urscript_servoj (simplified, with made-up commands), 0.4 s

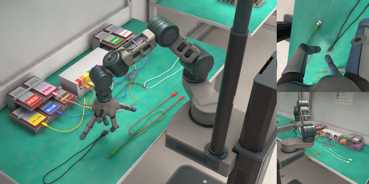R joints 40 -105 34 87 1 63 84, 369 272 89, -3 -8 -100, 94 -34 0, 24, tips 0 -22 157, 124 0 138, 0 22 157, -125 0 137. Torso joints 561. Base. Camera -368 1107 1201, 44 -63 -64, -82 -58 0
servoj([0.6949, -1.8267, 0.6001, 1.5223, 0.0192, 1.0991, 1.4665])
rq_move(216)
set_thumb([0.000, -0.022, 0.157])
set_index([0.124, 0.000, 0.138])
set_middle([0.000, 0.022, 0.157])
set_ring([-0.125, 0.000, 0.137])
set_torso([0.561])
set_base([0.000, 0.000, 0.0000])

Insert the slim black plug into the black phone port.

servoj([0.6759, -1.7936, 0.6053, 1.5141, 0.0468, 1.1159, 1.3210])
rq_move(215)
set_ring([-0.124, 0.000, 0.138])
set_base([0.000, 0.000, 0.0002])
